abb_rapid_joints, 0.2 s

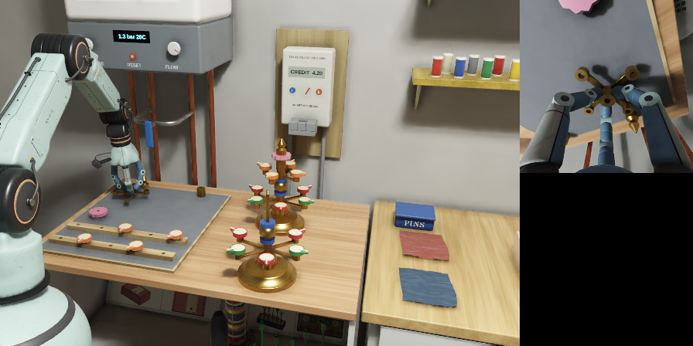R joints -9 42 80 -8 46 -13, 574 80 50, 5 -7 -100, 88 47 2, 17, tips 0 -15 146, 15 9 146, -14 8 146. Torso joints 252. Base. Camera -695 -660 676, 90 23 -38, 25 -97 0
MoveAbsJ [-9.4,42.3,80.4,-8.2,46.3,-13.2], vmax, fine, tool0;
g_MoveTo 16.5;
Set_thumb [0.0,-14.6,146.0];
Set_index [15.2,9.1,146.0];
Set_middle [-14.4,8.1,145.7];
Set_torso [252.2];
Set_base [0.0,0.0,0.0];

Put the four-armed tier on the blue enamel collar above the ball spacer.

MoveAbsJ [-8.0,34.1,90.1,-8.1,44.7,-13.3], vmax, fine, tool0;
g_MoveTo 1.8;
Set_thumb [0.0,0.3,138.7];
Set_index [-4.5,-2.2,134.6];
Set_middle [2.9,-1.8,134.9];
Set_base [-0.1,0.0,0.0];
